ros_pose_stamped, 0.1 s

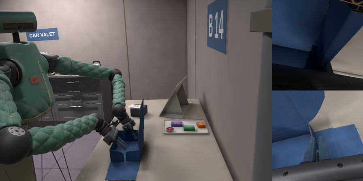R 679 -148 908, 70 3 -72, 2 -100 -3, 8. L 694 120 830, 46 1 -89, -3 100 0, 9. Base. Camera 938 -1210 1497, -16 95 -25, 99 15 -7
right_pose: {position: {x: 0.6794, y: -0.1475, z: 0.9075}, orientation: {x: -0.926, y: -0.004, z: -0.376, w: 0.016}}
right_gripper: {position: 0.0080}
left_pose: {position: {x: 0.6935, y: 0.1197, z: 0.8301}, orientation: {x: -0.016, y: 0.971, z: 0.002, w: 0.238}}
left_gripper: {position: 0.0089}
base: {forward: 0.0000, left: 0.0000, turn_left: 0.000}

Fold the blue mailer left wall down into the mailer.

right_pose: {position: {x: 0.6479, y: -0.1852, z: 0.9176}, orientation: {x: -0.931, y: -0.034, z: -0.358, w: 0.067}}
right_gripper: {position: 0.0090}
left_pose: {position: {x: 0.6932, y: 0.1183, z: 0.8305}, orientation: {x: -0.016, y: 0.970, z: 0.002, w: 0.241}}
left_gripper: {position: 0.0000}
base: {forward: 0.0000, left: 0.0001, turn_left: 0.001}
